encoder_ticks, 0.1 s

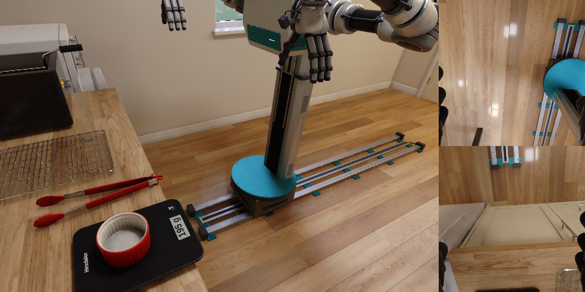R joints 113 2 -96 56 -68 98 144, 577 42 302, 0 0 -100, 0 100 0, 126, tips 0 -75 145, 23 74 147, 0 74 147, -23 74 147. L joints 40 89 -16 104 -84 114 -75, 384 523 248, 0 0 -100, 0 -100 0, 126, tips 0 76 145, 23 -74 147, 0 -74 147, -23 -74 147. Torso joints 728. Base. Camera 896 1032 451, -39 -73 -56, -89 46 2
3329,2071,954,2684,1271,3166,3690,126,0,-75,145,23,74,147,0,74,147,-23,74,147,2507,3066,1864,3226,1087,3340,1194,126,0,76,145,23,-74,147,0,-74,147,-23,-74,147,728,0,0,2048

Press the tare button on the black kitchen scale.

3329,2071,954,2684,1271,3166,3690,126,0,-75,145,23,74,147,0,74,147,-23,74,147,2507,3066,1864,3226,1087,3340,1194,126,0,76,145,23,-74,147,0,-74,147,-23,-74,147,728,0,0,2048
